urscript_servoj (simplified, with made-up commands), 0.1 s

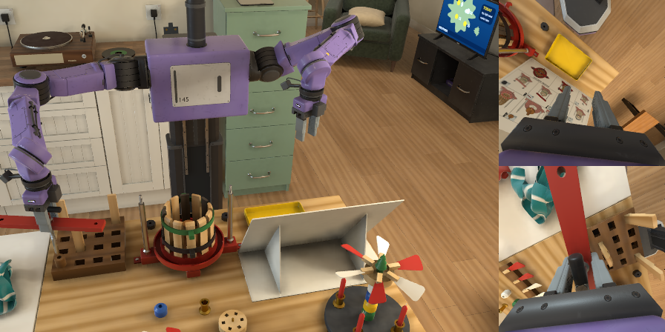R joints 105 69 70 81 -52 -102 -32, 530 -474 197, 0 0 -100, -96 27 0, 36. L joints 152 58 42 116 -28 -104 102, 430 269 332, 0 0 -100, -44 90 0, 42. Torso joints 796. Base. Camera 1557 -207 1019, -80 22 -56, 24 97 3
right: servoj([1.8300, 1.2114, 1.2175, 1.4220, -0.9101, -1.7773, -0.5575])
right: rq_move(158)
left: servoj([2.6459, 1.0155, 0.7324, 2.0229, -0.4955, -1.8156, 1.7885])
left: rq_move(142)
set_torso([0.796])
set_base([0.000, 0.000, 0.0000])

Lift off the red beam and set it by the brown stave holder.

right: servoj([1.8256, 1.2122, 1.2142, 1.4264, -0.9157, -1.7666, -0.5503])
right: rq_move(255)
left: servoj([2.6477, 1.0185, 0.7314, 2.0249, -0.4963, -1.8165, 1.7889])
set_base([0.000, 0.000, 0.0001])
